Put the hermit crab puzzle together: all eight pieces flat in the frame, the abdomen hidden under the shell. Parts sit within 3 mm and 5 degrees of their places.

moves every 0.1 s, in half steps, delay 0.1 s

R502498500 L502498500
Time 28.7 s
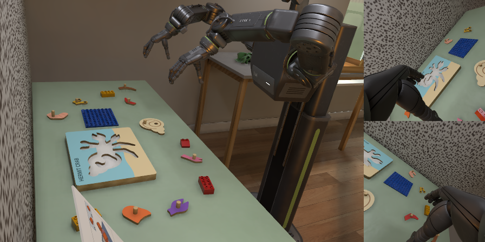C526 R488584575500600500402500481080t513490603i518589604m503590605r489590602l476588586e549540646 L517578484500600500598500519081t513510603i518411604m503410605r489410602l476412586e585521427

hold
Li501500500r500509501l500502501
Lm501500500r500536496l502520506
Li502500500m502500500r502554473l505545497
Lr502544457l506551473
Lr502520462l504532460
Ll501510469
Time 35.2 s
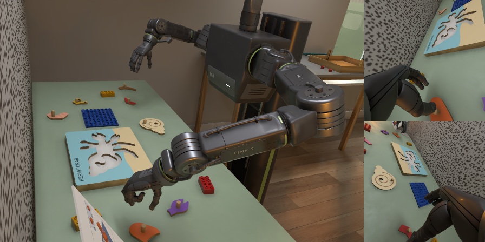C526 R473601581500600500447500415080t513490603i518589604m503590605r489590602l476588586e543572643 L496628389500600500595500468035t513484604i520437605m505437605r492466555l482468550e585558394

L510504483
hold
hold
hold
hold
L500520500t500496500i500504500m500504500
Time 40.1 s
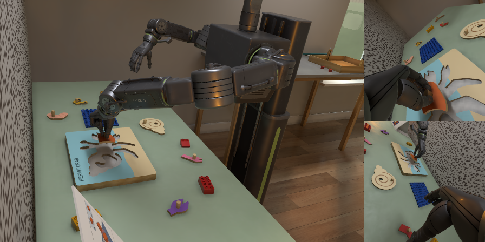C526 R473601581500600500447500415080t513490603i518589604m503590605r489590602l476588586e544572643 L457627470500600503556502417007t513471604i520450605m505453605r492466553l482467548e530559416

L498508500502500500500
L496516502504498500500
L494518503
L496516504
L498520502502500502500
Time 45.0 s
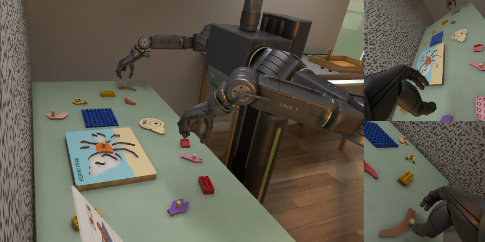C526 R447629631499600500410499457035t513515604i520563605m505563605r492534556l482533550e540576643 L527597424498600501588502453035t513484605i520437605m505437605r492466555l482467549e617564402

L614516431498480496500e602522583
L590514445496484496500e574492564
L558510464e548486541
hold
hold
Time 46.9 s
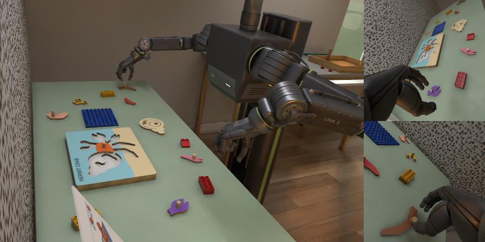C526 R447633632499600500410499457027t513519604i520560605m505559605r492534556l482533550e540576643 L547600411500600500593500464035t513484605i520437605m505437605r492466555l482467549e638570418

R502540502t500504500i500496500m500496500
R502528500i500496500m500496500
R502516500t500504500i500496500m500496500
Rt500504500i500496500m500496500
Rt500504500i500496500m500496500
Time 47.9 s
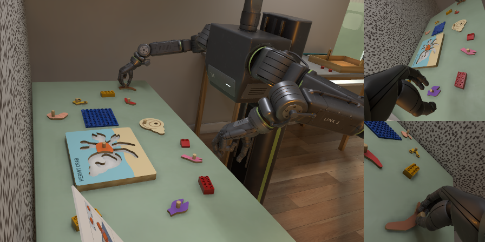C526 R447639632500600498410499457007t513528605i520548605m505549606r492534556l482533550e539577642 L547600411500600500593500464035t513484605i520437605m505437605r492466555l482467549e638570418

R499444472l500500498e508492503
R498434441496504500500t500503499i500499500m500497500r500500498e510490503 L502500500
R498438405498506500500e504484504
R497448375498508500500e493478505
R497464351498510500500e474478503
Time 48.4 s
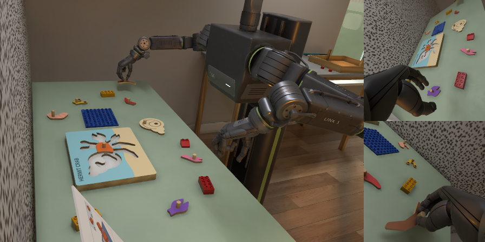C526 R447628622501600495409499460007t513529604i520549605m505549606r492534553l482533548e540575643 L547600412500600500593500464035t513484605i520437605m505437605r492466555l482467549e638570419

R499478335498510500500e456480502
R501486329498510502500e434474497
R503490327498510502500e412454495
R508492326498512502500e387444485 L500500500
R510494324496512500500e366440470
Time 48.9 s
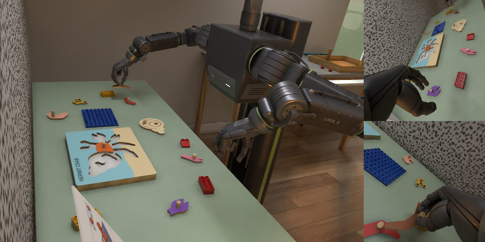C526 R446624589500600496406499466007t513529604i520548605m506549606r492534553l482533548e530569643 L547600412500600500593500464035t513484605i520437605m505437605r492466555l482467549e638570419

R514496324496512500500
R518496325496512500500
R522496327496512500500e339462407
R526496328496512502500e343472386
R531498328496512502500
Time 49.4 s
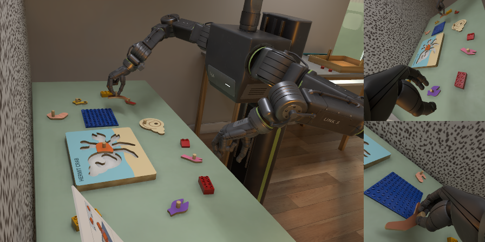C526 R449623553500600495403499474007t513529604i520548605m506549606r492534553l482533548e499558632 L547601411500600500593500464035t513484605i520437605m505437605r492466555l482467549e638570419

R538500327496510502500e362482337
R541502329498510500500e379488323
R545502330498510500500e399482307
R549504332498512500500e423468287
R553504333498510500500e451442272
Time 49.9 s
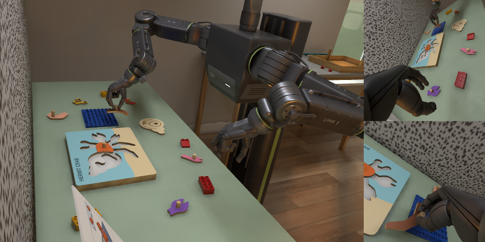C526 R456624518500600494402499482007t513529604i520548605m506549606r492534553l482533548e472554600 L547601411500600500593500464035t513484605i520437605m505437605r492466555l482467549e638570419

R555506335498510500500e482428265
R557506339498510500500e513428268
R556506347498510502500e531458296
R553508359498510502500e539492329
R546508382498508500500e540510367
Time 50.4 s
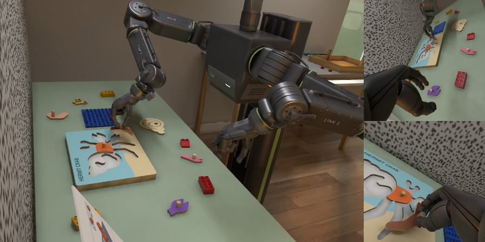C526 R467625484499600494401498490007t513529604i520548605m506549606r492534553l482533548e467543554 L547601411500600500593500464035t513484605i520437605m505437605r492466555l482467549e638571419

R538508407498506500500e541502396
R524504444e531496433
R513502473
hold
hold
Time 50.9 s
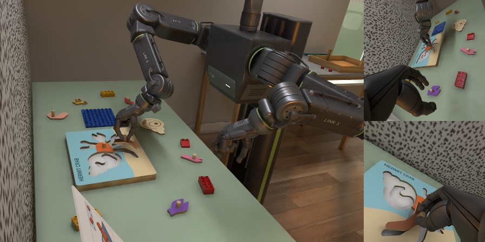C526 R473627469498600493400498493007t513529604i520548605m506549606r492534553l482533548e474543534 L547601411500600500593500464035t513484605i520437605m505437605r492466555l482467549e638571419

hold
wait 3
R502496504
hold
hold
hold
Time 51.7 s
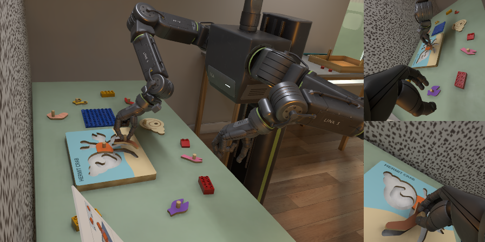C526 R473627469498600493400498493007t513529604i520548605m506549606r492534553l482533548e474542533 L547601411500600500593500464035t513484605i520437605m505437605r492466555l482467549e638571419

hold
R502508504499494506500
R502516504499488510500
R502518504497486510500
R500516504497490508500
R500520504497494506500
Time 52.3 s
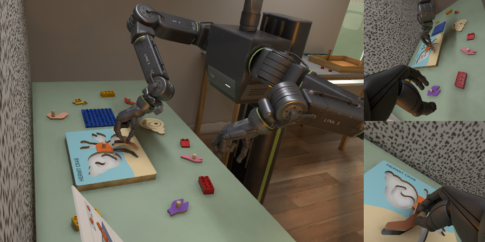C526 R473629469495600493401494488007t513529604i520548605m506549606r492534553l482533548e474543533 L547601411500600500593500464035t513484605i520437605m505437605r492466555l482467549e638571419

R500524504
R502526504
R502524502
R502520502
R502518502e503506492
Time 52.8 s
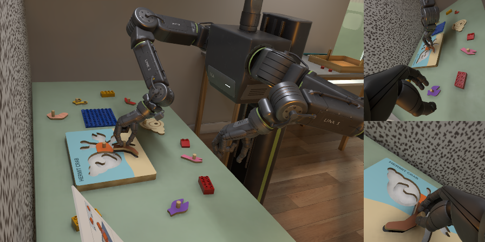C526 R472633470493599491401492486007t513529604i520548605m506549606r492534553l482533548e474547532 L547601411500600500593500464035t513484605i520437605m505437605r492466555l482467549e638571419

R502514502e505506488
R500510502e503508492
R500506502e500506498
hold
hold
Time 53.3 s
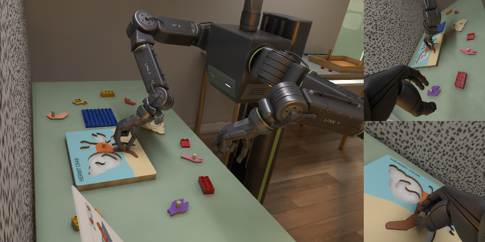C526 R473636469493599491401491486007t513529604i520548605m506549606r492534553l482533548e475548531 L547601411500600500593500464035t513484605i520437605m505437605r492466555l482467549e638570419

hold
Rt500502500
R502496502t500501500m500499500
Rt500499500i500501500m500501500
R502494502t500499500i500502500m500502500
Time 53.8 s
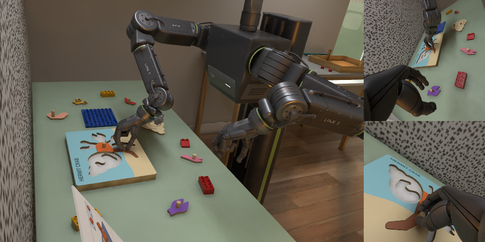C526 R473637470493599491401492486008t513528605i520548605m506549606r492534553l482533548e475548531 L547601411500600500593500464035t513484605i520437605m505437605r492466555l482467549e638570419

R500484502t500498500i500503500m500502500
R497474506t500497500i500503500m500503500
R480462520500502500500t500494500i500506501m500507500r500500501
R458456538502506500500t500489500i500511501m500511500l500500501
R429458561502512498500r500500502e479460564
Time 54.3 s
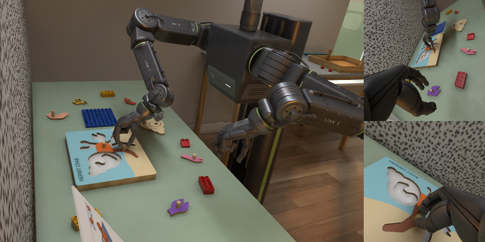C526 R472633470493599491401492486016t513525605i520553605m506554606r492534554l482533548e474546533 L547601411500600500593500464035t513484605i520437605m505437605r492466555l482467549e638570419

R408464579502516498500i500507500l500500501e476462580
R392474596502520496500l500500501e474470594
R383480607504522496500e478476596
R382488617504522496500
R383490621502522498500e480508615
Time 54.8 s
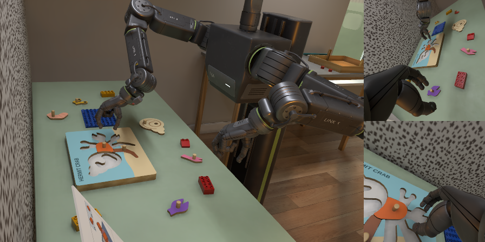C526 R453626486494600494400494497034t513516605i520563606m506563606r492534555l482533550e469539549 L547601411500600500593500464035t513484605i520437605m505437605r492466555l482467549e638570419

R389494627502522498500e484524623
R394496632502524498500e489534624
R400498637504524496500e498536618
R405500641504524496500e506536615
R413502646504522496500e514542616
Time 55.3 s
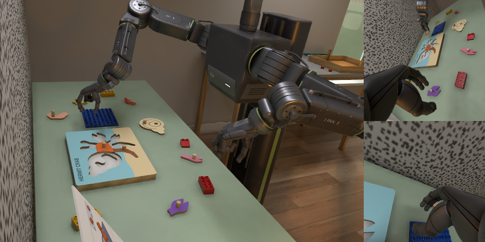C526 R430625511496600497401496513035t513515605i520563606m506563606r492534555l482533550e466542574 L547601411500600500593500464035t513484605i520437605m505437605r492466555l482467549e638570419

R418504651502522498500e519540606
R426506653502522498500e524534597
R430508654502524498500e527536587
R439512649502522496500e529528575
R446512639502520498500
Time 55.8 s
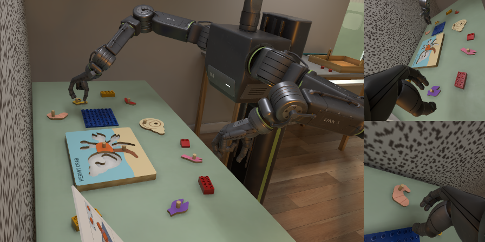C526 R413626542498600499404498528035t513515605i520563606m506563606r492534555l482533550e470550596 L547601411500600500593500464035t513484605i520437605m505437605r492466555l482467549e638571419

R456512618502516498500
R467510591502512498500
R480506556502508500500
hold
R497500510
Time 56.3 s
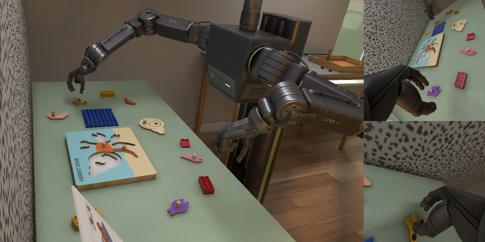C526 R404629564500600500408500539035t513515605i520563606m506563606r492534555l482533550e475554605 L547601411500600500593500464035t513484605i520437605m505437605r492466555l482467549e638570419

hold
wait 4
R502498498
hold
hold
hold
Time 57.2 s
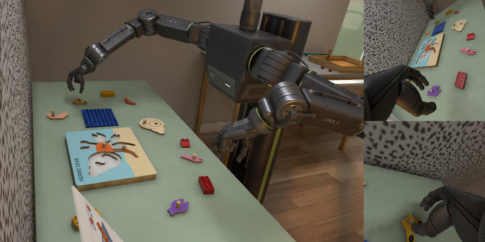C526 R404629565499600501408499539035t513515605i520563606m506563606r492534555l482533550e475554606 L547601411500600500593500464035t513484605i520437605m505437605r492466555l482467549e638570419

hold
R502522504t500506500i500494500m500494500
R501542506e496526498
R501554506t499506500i500494500m500494500e495534491
R502552504t499505500i500493500m500493500
R502540502t500505500i500494500m500493500
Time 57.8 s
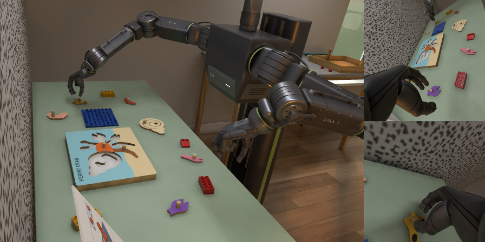C526 R404634566499600501408499539023t513521605i520557606m506557606r492534555l482533550e474557605 L547601411500600500593500464035t513484605i520437605m505437605r492466555l482467549e638571419

R502528502t500505500i500493500m500493500
Rt500505499i500494499m500495499
Rt500505499
Rt500505500i500498500
Rt500501500i500499500m500498499
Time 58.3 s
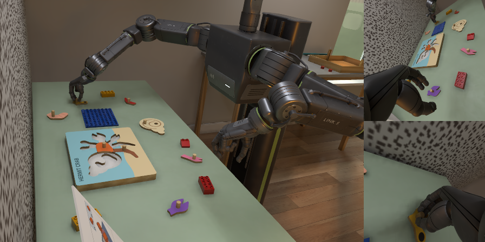C526 R404640566499600500408499539008t513528604i520548605m506548606r492534555l482533550e474560604 L547601411500600500593500464035t513484605i520437605m505437605r492466555l482467549e638571419

R502494500r500500499l500500499
R502488500502500498500r500500498
R500472500504500498500
R502458496506496501500l501500499
R510442477504482500500
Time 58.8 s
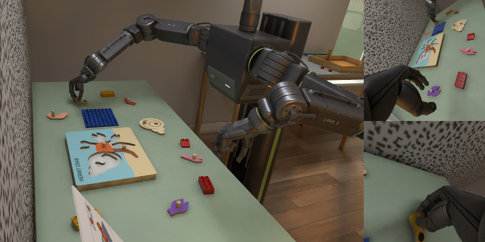C526 R404637566500600502408499539008t513527605i520548605m506548605r492534554l482533549e474559604 L547601411500600500593500464035t513484605i520437605m505437605r492466555l482467549e638571419

R523432452504464500500m500499500
R538434419502440500500e510468517
R551444393502422500500e505468507
R559460371500406500500
R564476360500398500500
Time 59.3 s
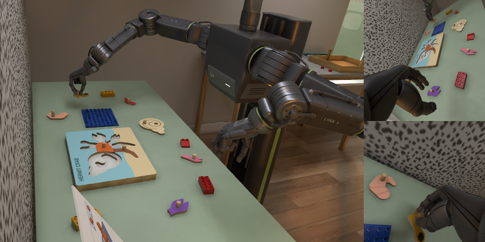C526 R410625552498600504400498505008t513527605i520548605m506548605r492534554l482533548e475554607 L547601411500600500593500464035t513484605i520437605m505437605r492466555l482467549e638570419

R567486354498392500500
R569492350498390500500e480486460
R569496350498390500500t501502499e472482439
R569498350498390500500
R567500350498390500500
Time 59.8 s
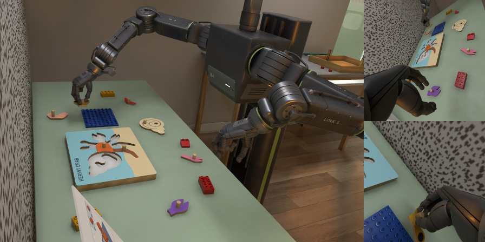C526 R423623522496600503424499435008t513527604i520548605m506548605r492534554l482533548e472551601 L547601411500600500593500464035t513484605i520437605m505437605r492466555l482467549e638571419

R567500352498390500500
R565504350498390502500t500502500
R565506350496390502500
R565510356496394500500
R562512366496402498500
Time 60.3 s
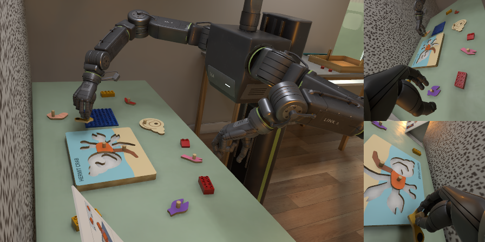C526 R436624492495600501491500400008t513527604i520548605m506548605r492534554l482533548e466553582 L547601411500600500593500464035t513484605i520437605m505437605r492466555l482467549e638571419

R553514389496418498500
R543512414496436500500e507546396
R528508447496460500500
hold
hold
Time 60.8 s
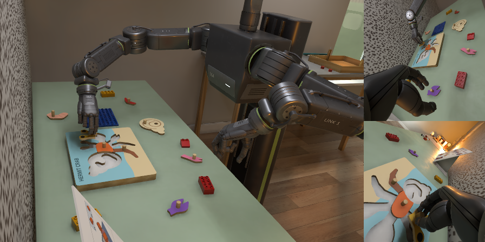C526 R445626472497600497539498408008t513527605i520548605m506548605r492534554l482533548e466566560 L547601411500600500593500464035t513484605i520437605m505437605r492466555l482467549e638570419

hold
hold
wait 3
R502498504
hold
R502498504
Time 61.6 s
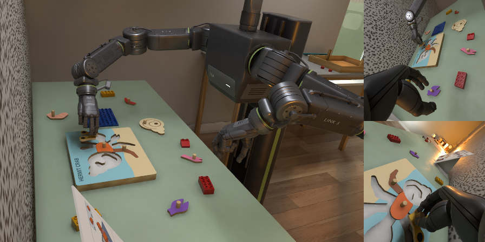C526 R445627471497600496540498409008t513527605i520548605m506548605r492534554l482533548e466566558 L547601411500600500593500464035t513484605i520437605m505437605r492466555l482467549e638570419

Rt499502499
hold
hold
R500508502500494500500
R500514502502490498500
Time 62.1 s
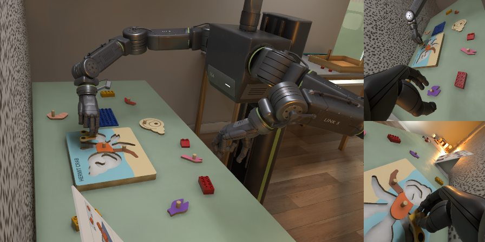C526 R445626471497600496540498409008t513527604i520548605m506548606r492534554l482533548e466566559 L547601411500600500593500464035t513484605i520437605m505437605r492466555l482467549e638570419

R500518502502488498500
R500516502
R500518502
R502524502500498500500
R502526504
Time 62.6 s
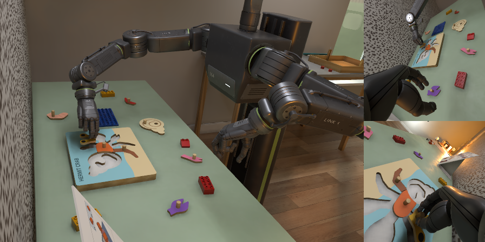C526 R445630471498600497546498411008t513527604i520548605m506548606r492534554l482533548e467569556 L547601411500600500593500464035t513484605i520437605m505437605r492466555l482467549e638570419

R502524502
R500520502
R500516502
R502514502
R502512502
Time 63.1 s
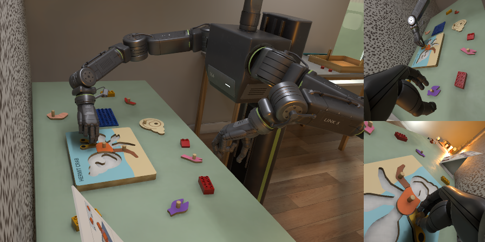C526 R445635471498600497546499411008t513527604i520548605m506548606r492534554l482533548e467572555 L547601411500600500593500464035t513484605i520437605m505437605r492466555l482467549e638570419

Rt500501500i499498499
hold
hold
Ri500499500
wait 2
Rt500501500i500499500
R502496502t500499500i499500500
Ri500501500m500501500
R502494502t500498500i500502500m500502500
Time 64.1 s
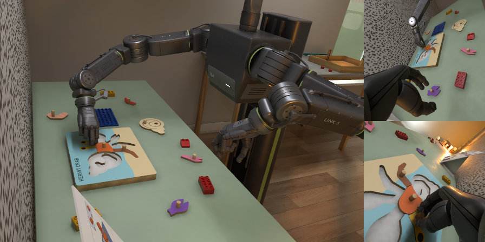C526 R445636471498600497546499411008t512527604i520548606m506547605r492534554l482533548e468573554 L547601411500600500593500464035t513484605i520437605m505437605r492466555l482467549e638570419

R502484502t500498500i500503500m500503500
R497472506500502500500t500496500i500505500m500505500
R484456520500512500500t500492500i500510500m500511500r500500501l500500501e491468527
R464444539500528500500t500490500i500512500m500513500e485456545
R439442564500546498500t501494500r500500502l500500501
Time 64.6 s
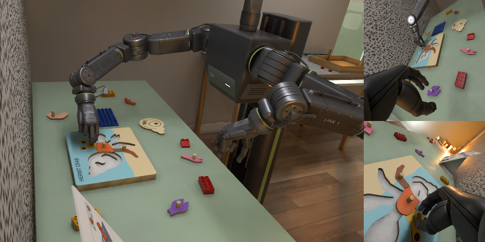C526 R444633472498600497544499410019t512522604i520554605m506554605r492534554l482533548e467571556 L547601411500600500593500464035t513484605i520437605m505437605r492466555l482467549e638570419

R421450582500562498500r500500501l500500501
R406466599500574498500
R399478606500580498500e500460582
R392488612500584498500
R390494613500586498500
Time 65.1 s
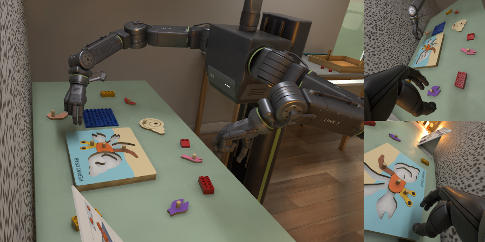C526 R428624488498600499503499400035t513516604i520563605m506563605r492534555l482533550e465562572 L547601411500600500593500464035t513484605i520437605m505437605r492466555l482467549e638571419

R390500615500586498500
R390504613500586500500e505474533 Le498498498
R395508608500582500500e504476519
R403512601500576500500
R419514584500564500500
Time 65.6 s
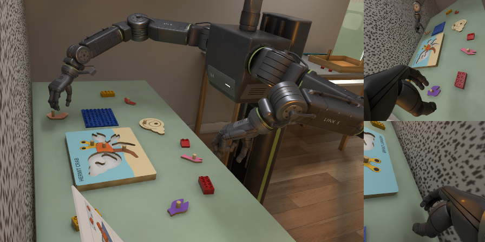C526 R406624511500600500446500416035t513516604i520563605m506563605r492534555l482533550e466556582 L547601411500600500593500464035t513484605i520437605m505437605r492466555l482467549e638570419

R437514566500550500500
R462510540500530502500
R482504520
hold
R500500504502502500500
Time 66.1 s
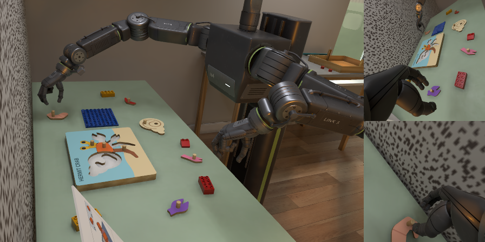C526 R394627523500600499422499438035t513516604i520563605m506563605r492534555l482533550e466556582 L547601411500600500593500464035t513484605i520437605m505437605r492466555l482467549e638570419

hold
hold
R502498500
R502510502t500506500i500495500m500495500
R502530504
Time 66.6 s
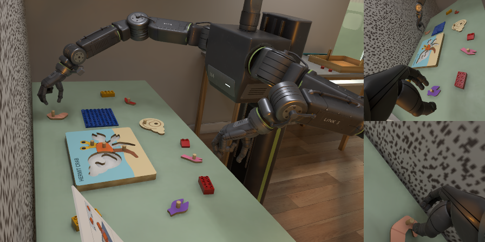C526 R393627524500600500421500439034t513516604i520563605m506563605r492534555l482533550e466556582 L547601411500600500593500464035t513484605i520437605m505437605r492466555l482467549e638570419

R499548506t500506500i500495500m500495500
R499554506t500505500i500494500m500495500
R500548504t500504500i500495500m500495500
R502534502t500504500i500494500m500495500
R502522502t500504500i500494500m500495500
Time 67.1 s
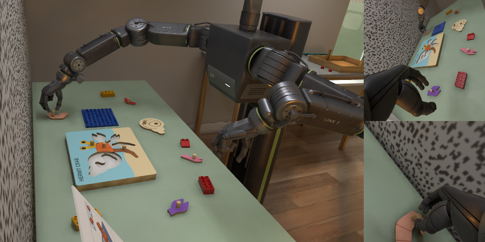C526 R393636524500600500421500439017t513524605i520554606m506555605r492534555l482533550e466561580 L547601411500600500593500464035t513484605i520437605m505437605r492466555l482467549e638570419

Rt500504500i500494500m500495500
Rt499504500m500495500
Ri500499500m500498500
R502496502t500502499i500498499l500500499
R502490502t500503499i500497499m499498499r500500499
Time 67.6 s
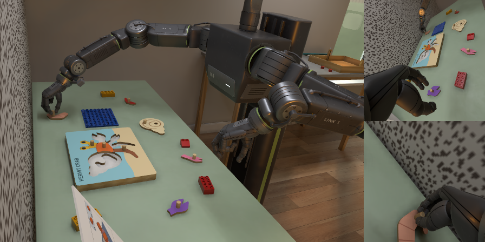C526 R393638524500600500421500439008t512528605i520548606m506549606r492534555l482533550e466563579 L547601411500600500593500464035t513484605i520437605m505437605r492466555l482467549e638570419

R502478502e500480502
R502464502r500501498
R511450491498494502500l500500499
R529434473498486500500t501503500
R551430449500476500500
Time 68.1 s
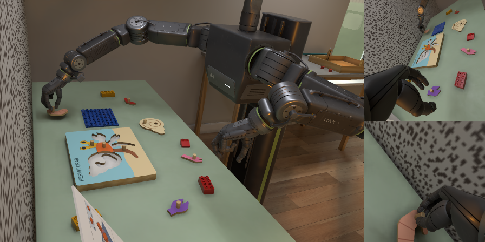C526 R394632524499600500422499438006t512529604i520547605m505548605r492534553l482533549e466560581 L547601411500600500593500464035t513484605i520437605m505437605r492466555l482467549e638571419

R574438425500466500500
R592452407500458500500e501466494
R605468392500452500500e498474480
R612480387500448498500e495486467
R614488383498448498500e494494457
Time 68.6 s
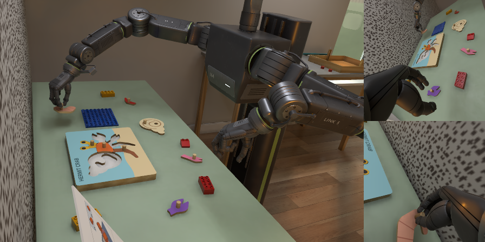C526 R410622507499600500441499420006t513529605i520547605m505548605r492534553l482533548e466551581 L547601411500600500593500464035t513484605i520437605m505437605r492466555l482467549e638570419

R617494381498446498500
R617498381498446500500
R617500381498446500500
R614500383498448500500e498516425
R614504383500448500500e501524416
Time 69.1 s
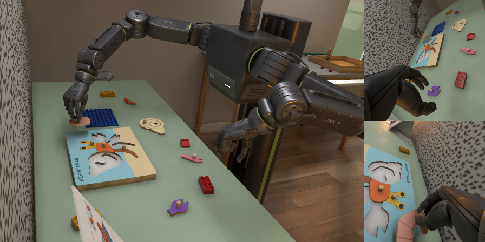C526 R433621482499600499475499403006t513529605i520547605m505548605r492534553l482533548e465552571 L547601411500600500593500464035t513484605i520437605m505437605r492466555l482467549e638571419

R614506383500448500500e505526406
R612510387500448498500e512532405
R607510392498450498500
R594512407498456498500
R576512425498466500500
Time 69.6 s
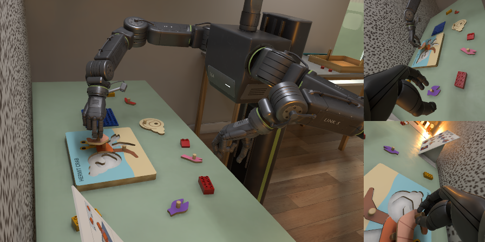C526 R455623458500600500511500401006t513529605i520547605m505548605r492534553l482533548e466557553 L547601411500600500593500464035t513484605i520437605m505437605r492466555l482467549e638570419

R553510449498476500500
R531506473
hold
hold
R502498502
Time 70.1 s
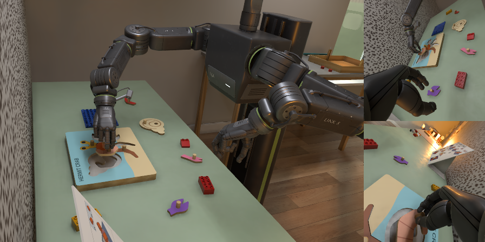C526 R464625450501600499524499403006t513529605i520547605m505548605r492534553l482533548e469562543 L547601411500600500593500464035t513484605i520437605m505437605r492466555l482467549e638570419

hold
R502500502
R502506500506494503500
R502514500514488505500
R502516498515486508500
R500516500514490505500
R502522500508494505500
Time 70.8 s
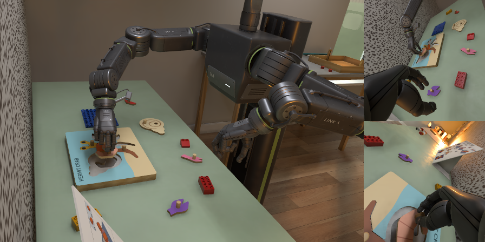C526 R464627449498600505530506405006t513529605i520547605m505548605r492534553l482533548e470563539 L547601411500600500593500464035t513484605i520437605m505437605r492466555l482467549e638570419

R500528502
R502528502
R500524502
R502520502
R502520502e505508494
